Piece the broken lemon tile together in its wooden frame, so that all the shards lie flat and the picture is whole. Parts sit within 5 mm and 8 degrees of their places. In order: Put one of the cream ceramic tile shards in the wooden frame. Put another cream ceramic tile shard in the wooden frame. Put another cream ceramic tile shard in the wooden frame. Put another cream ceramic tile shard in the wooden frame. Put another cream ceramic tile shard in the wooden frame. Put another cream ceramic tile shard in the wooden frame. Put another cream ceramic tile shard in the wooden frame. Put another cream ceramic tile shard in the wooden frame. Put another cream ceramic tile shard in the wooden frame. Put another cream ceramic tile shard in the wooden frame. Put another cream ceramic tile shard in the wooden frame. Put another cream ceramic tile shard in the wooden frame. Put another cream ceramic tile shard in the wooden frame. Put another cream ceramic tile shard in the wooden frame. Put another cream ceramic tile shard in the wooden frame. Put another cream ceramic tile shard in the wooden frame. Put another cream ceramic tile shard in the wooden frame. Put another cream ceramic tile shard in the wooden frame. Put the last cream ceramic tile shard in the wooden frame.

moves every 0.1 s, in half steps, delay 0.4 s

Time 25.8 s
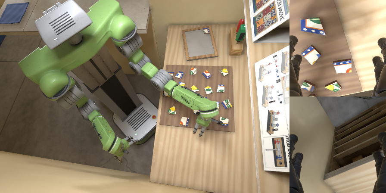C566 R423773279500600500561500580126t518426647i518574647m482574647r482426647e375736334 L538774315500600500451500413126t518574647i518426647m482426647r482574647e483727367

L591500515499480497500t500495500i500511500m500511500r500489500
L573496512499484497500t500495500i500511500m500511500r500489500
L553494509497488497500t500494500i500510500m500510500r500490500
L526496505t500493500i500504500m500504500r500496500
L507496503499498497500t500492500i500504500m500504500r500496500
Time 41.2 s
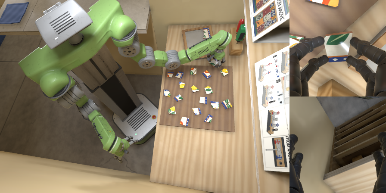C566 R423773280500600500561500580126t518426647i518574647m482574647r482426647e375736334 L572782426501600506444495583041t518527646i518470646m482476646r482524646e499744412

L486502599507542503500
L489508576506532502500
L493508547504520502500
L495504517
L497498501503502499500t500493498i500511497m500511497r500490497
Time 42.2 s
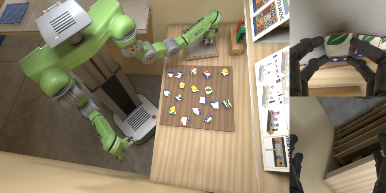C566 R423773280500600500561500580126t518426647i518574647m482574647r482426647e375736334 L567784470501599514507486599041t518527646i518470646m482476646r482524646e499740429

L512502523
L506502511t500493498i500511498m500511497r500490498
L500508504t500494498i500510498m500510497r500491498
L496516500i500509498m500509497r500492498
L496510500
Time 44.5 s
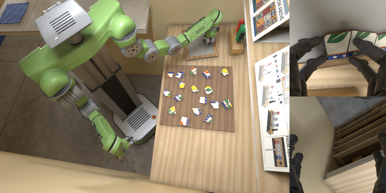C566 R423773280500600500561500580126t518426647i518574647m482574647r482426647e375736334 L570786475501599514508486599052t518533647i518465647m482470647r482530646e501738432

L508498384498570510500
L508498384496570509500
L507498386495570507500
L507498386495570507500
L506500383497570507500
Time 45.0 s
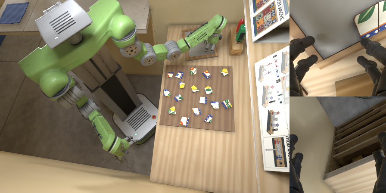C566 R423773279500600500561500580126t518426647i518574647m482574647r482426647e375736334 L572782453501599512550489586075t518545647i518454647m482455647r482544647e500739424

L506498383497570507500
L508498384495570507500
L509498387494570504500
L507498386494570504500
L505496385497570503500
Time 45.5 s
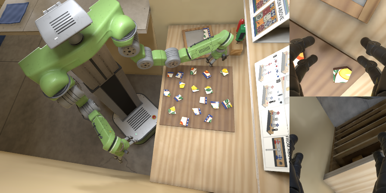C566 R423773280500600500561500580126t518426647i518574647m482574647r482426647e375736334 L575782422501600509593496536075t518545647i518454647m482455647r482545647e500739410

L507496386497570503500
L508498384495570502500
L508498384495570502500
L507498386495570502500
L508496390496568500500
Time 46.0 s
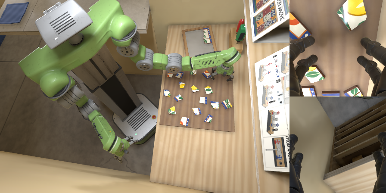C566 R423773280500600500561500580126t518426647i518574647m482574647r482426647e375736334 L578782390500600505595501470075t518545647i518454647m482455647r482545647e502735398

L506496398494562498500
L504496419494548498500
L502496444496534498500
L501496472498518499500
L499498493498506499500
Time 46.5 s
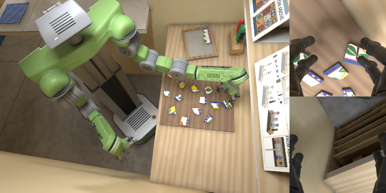C566 R423773279500600500561500580126t518426647i518574647m482574647r482426647e375736334 L581782359499600502557502418075t518545647i518454647m482455647r482545647e508728384

hold
hold
hold
hold
L497522501t500495500i500505500m500505500r500495500
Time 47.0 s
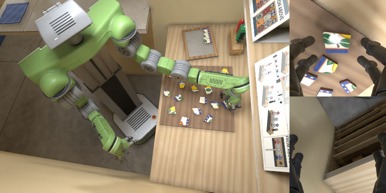C566 R423773279500600500561500580126t518426647i518574647m482574647r482426647e375736334 L582782348500600500538500407075t518545647i518454647m482455647r482545647e511723377

L497544501
L497540501i500505500
L497524501t500497500i500504500m500504500r500495500
Lt500493499i500510499m500510499r500490499
Lt500499500i500501500m500501500r500501500
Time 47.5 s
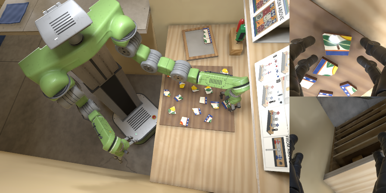C566 R423773279500600500561500580126t518426647i518574647m482574647r482426647e375736334 L582786348500600500538500407070t518542647i518457647m482457647r482543647e510724377

Lt500502500m500498500r500503500
L497500501i500496500
Lt500497500i500503500m500503500r500496500
Lt500495500i500505500m500505500
L497498501t500495500
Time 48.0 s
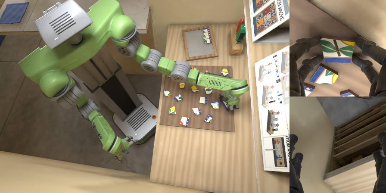C566 R423773280500600500561500580126t518426647i518574647m482574647r482426647e375736334 L582790348500600500538500407058t518537646i518463646m482464646r482536646e510726377

Lt500495500i500505500m500505500r500495500
Lt500501500i500499500m500505500r500495500
Lt500501500m500505500r500495500
Lt500499500i500501500m500501500r500499500
Lt500494499i500507499m500505499r500495499
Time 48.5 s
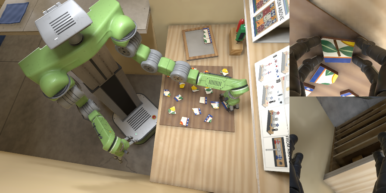C566 R423773280500600500561500580126t518426647i518574647m482574647r482426647e375736334 L582790348500600500538500407055t518535647i518465647m482466646r482534646e510726377

Lt500491498i500512498m500511498r500489498
L497496501t500489498i500515497m500515497r500485497
L497484501r500486497
L496472505500496500500r500487497
L492462529501476498500
L486458559501450498500
L480472587498428499500
L479488606498412499500
L477498614500404500500
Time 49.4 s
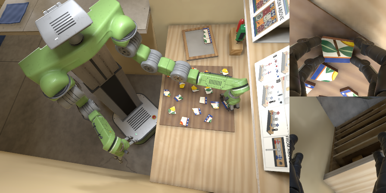C566 R423773279500600500561500580126t518426647i518574647m482574647r482426647e375736334 L582788348500600500539500408052t518533646i518466646m482469646r482531646e510726378

L477500614500402500500
L477500614499402497500
L476498614499402497500
L476498614498402499500
L476498614496402498500
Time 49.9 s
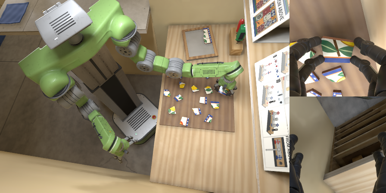C566 R423773280500600500561500580126t518426647i518574647m482574647r482426647e375736334 L577782372502600499588498453052t518533646i518466646m482469646r482531646e502735390

L477500614496402498500
L477500614496402500500
L477498614496402500500
L476498612496404498500
L476498612494404498500
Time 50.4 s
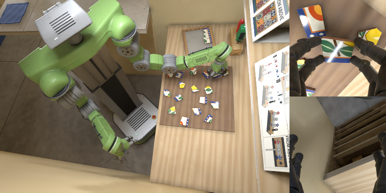C566 R423773280500600500561500580126t518426647i518574647m482574647r482426647e375736334 L571782402506600500591495542052t519533646i518466646m482469646r482531646e494743403

L476498614494404498500
L476498614494404498500
L476498612494404498500
L476498612493404497500
L476498612493406497500
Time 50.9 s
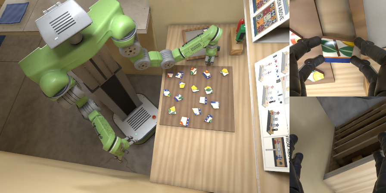C566 R423773280500600500561500580126t518426647i518574647m482574647r482426647e375736334 L565782433507600500521499598052t519533646i518466646m482469646r482531646e491747415

L476498612493406497500
L476496612493404497500
L478496608491408496500
L477498599491414496500
L482506577494432498500
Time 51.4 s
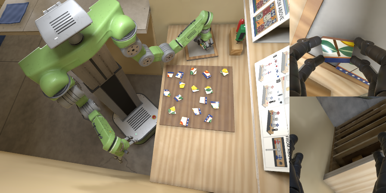C566 R423773280500600500561500580126t518426647i518574647m482574647r482426647e375736334 L559782464509600500436506577052t519533646i518466646m482469646r482531646e490747429

L487510555496452498500
L493506527498474499500
hold
hold
L499498497
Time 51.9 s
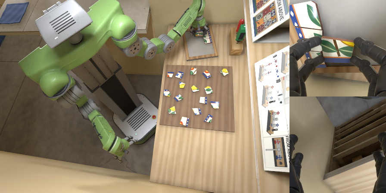C566 R423773280500600500561500580126t518426647i518574647m482574647r482426647e375736334 L554783491511599500401511506052t519533646i518466646m482469646r482531646e491743443

L499500502501500498500
L507502509
L514502519503500499500
L513500516
L506502507
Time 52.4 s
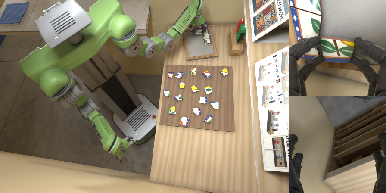C566 R423773280500600500561500580126t518426647i518574647m482574647r482426647e375736334 L553784495512599500401512494052t519533646i518466646m482469646r482531646e491742445

L499508502
L497514501
L498510499
L498504499
hold
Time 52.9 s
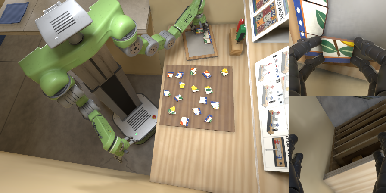C566 R423773280500600500561500580126t518426647i518574647m482574647r482426647e375736334 L556785498512599501401512494052t519533646i518466646m482469646r482531646e493740447

hold
L500498500
hold
hold
Lt500493499i500510499m500510498r500490498
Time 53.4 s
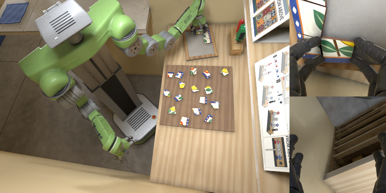C566 R423773280500600500561500580126t518426647i518574647m482574647r482426647e375736334 L556788498512599502401512494052t519533646i518466646m482469646r482531646e492740446

L498500499t500498500i500503500m500503500r500497500
L498498499t500501500i500499500m500499500r500501500
Lt500501500i500498500m500498500r500501500
L500496500t500501500i500498500m500498500r500501500
L500492500500502500500t500502500i500497500m500496500r500501500
L506492501500510500500t500505500i500494500m500490500r500506500
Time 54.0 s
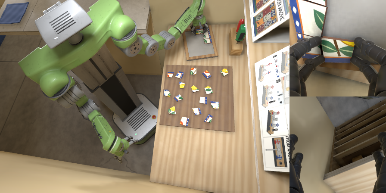C566 R423773280500600500561500580126t518426647i518574647m482574647r482426647e375736334 L556788498512599502401512494053t519534647i518466646m482469646r482532647e492740446

L513496501500516500500t500506500i500494500m500489500r500509500
L513500501i500496500m500492500r500507500
L509500499t500502500r500504500
Lm500499500r500502500
hold
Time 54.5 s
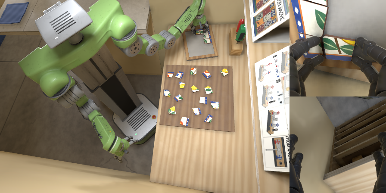C566 R423773280500600500561500580126t518426647i518574647m482574647r482426647e375736334 L557787499512599501401512498060t519538647i518462646m482465646r482535647e493739447

L498498499r500500499
hold
L498496499i500499500r500499500
L498486499
L496474494501504498500
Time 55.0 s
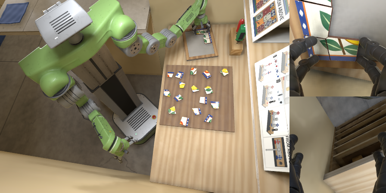C566 R423773280500600500561500580126t518426647i518574647m482574647r482426647e375736334 L559787499512599501401512502068t519543647i518458646m482458646r482543647e495737448

L488472471503518499500
L482480440504532502500
L473490410506548502500
L469496389506560502500
L466500381507564505500
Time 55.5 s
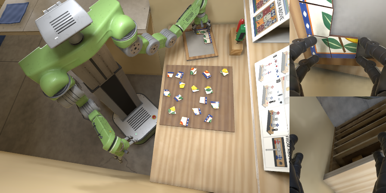C566 R423773280500600500561500580126t518426647i518574647m482574647r482426647e375736334 L559784498513599501401513505069t519543647i518458646m482458646r482542647e495737447

L466500381507566505500
L466500381505566504500
L468500382504566506500
L466500381504566506500
L465500383505566504500
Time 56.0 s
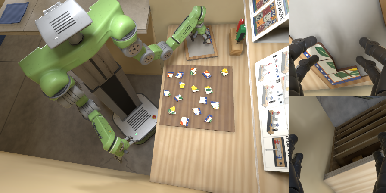C566 R423773279500600500561500580126t518426647i518574647m482574647r482426647e375736334 L552782471512599502415509552069t519543647i518458646m482458646r482542647e487749433

L466500381505566504500
L468500382503566503500
L472500382503566503500
L477500381503566503500
L487500382502566505500
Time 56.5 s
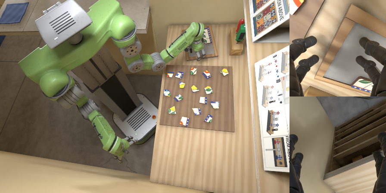C566 R423773280500600500561500580126t518426647i518574647m482574647r482426647e375736334 L544782439509600501461502592069t519543647i518458646m482458646r482542647e474753415

L498500382502566505500
L497500379503566503500
L489500378501566503500
L479500380501566503500
L469498383501566503500
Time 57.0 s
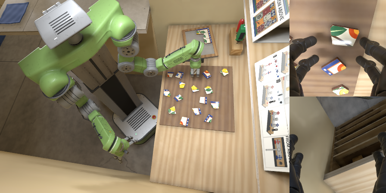C566 R423773279500600500561500580126t518426647i518574647m482574647r482426647e375736334 L539782403506600501528497596069t519543647i518458646m482458646r482542647e465751403

L460498385501566503500
L452500388499566502500
L444500391498566504500
L439498394500566504500
L441500394501566503500
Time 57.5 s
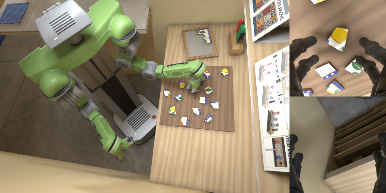C566 R423773279500600500561500580126t518426647i518574647m482574647r482426647e375736334 L533782371504600501578496562069t519543647i518458646m482458646r482542647e465748396

L445500394499564502500
L454498394498562504500
L466498396498558504500
L475500416497548503500
L482498440497534501500
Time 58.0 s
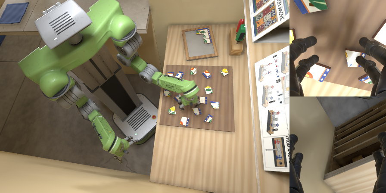C566 R423773279500600500561500580126t518426647i518574647m482574647r482426647e375736334 L519782342502600501600498506069t519543647i518458646m482458646r482542647e463746388

L489498469497518501500
hold
hold
hold
hold
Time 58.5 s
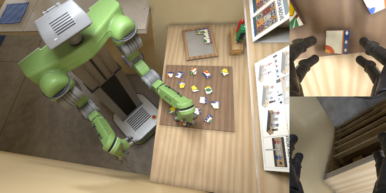C566 R423773279500600500561500580126t518426647i518574647m482574647r482426647e375736334 L513782322500600501595500469069t519543647i518458646m482458646r482542647e466743378

hold
L502498501
hold
hold
hold
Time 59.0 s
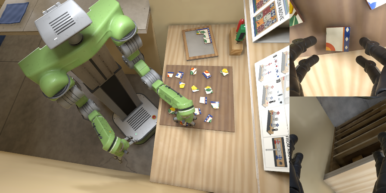C566 R423773279500600500561500580126t518426647i518574647m482574647r482426647e375736334 L513782322500600500595500469069t519543647i518458646m482458646r482542647e466743378

L498524506501502498500t500495500i500505500m500505500r500495500e495508507
L497546507e491516511
L496542505t500495500e493518510
L498524504t500496500i500506500m500506500r500494500
L499510502t500499500i500501500m500501500r500499500
hold
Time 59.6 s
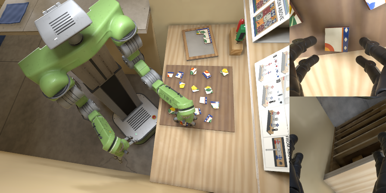C566 R423773279500600500561500580126t518426647i518574647m482574647r482426647e375736334 L513784322500600500595500468067t519542647i518458646m482459647r482541647e466744379

hold
hold
Lt500497500i500503500m500503500r500497500
Lt500495500i500505500m500505500r500495500
Lt500495500
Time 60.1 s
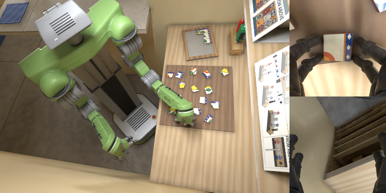C566 R423773279500600500561500580126t518426647i518574647m482574647r482426647e375736334 L513790323500600500595500468057t519537647i518464646m482463646r482536647e465747380

Lt500494500i500505500m500505500r500495500
Lt500494500i500505500m500505500r500495500
Lt500494499i500505500r500495500
L498498504t500500499i500500501m500500501r500499500
L498488504t500496499i500505499m500505499r500495499
L499474506t500492498i500511498m500511498r500490498
